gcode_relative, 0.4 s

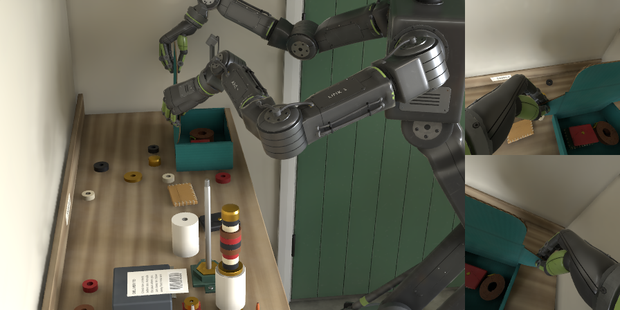R 685 -255 194, -5 23 -97, 99 17 -1, 0, tips 15 37 125, 21 52 126, 4 53 126, -13 50 122, -28 51 110. L 604 39 189, 21 -53 -82, -92 -38 0, 0, tips 15 -36 125, 21 -50 126, 4 -52 126, -13 -51 123, -28 -52 110. Base. Camera 181 1706 933, 15 -88 -45, -99 -17 0

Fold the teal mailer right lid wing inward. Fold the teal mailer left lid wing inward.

T1 G91 G1 X-15.5 Y-0.6 Z-0.2 A3.8 B0.7 C-16.6 S0.0
T1 M100 (thumb) 0.9 8.4 -3.0
T1 M100 (index) 0.1 -3.8 -1.0
T1 M100 (middle) -0.1 -2.1 -2.1
T1 M100 (ring) 0.1 -0.4 -0.9
T2 G91 G1 X-13.0 Y-9.6 Z0.7 A-0.6 B0.7 C16.9 S0.0
T2 M100 (thumb) 0.8 -10.9 -4.0
T2 M100 (index) -0.2 5.2 -1.5
T2 M100 (middle) -0.1 4.4 -0.6
T2 M100 (ring) 0.0 0.7 -1.0
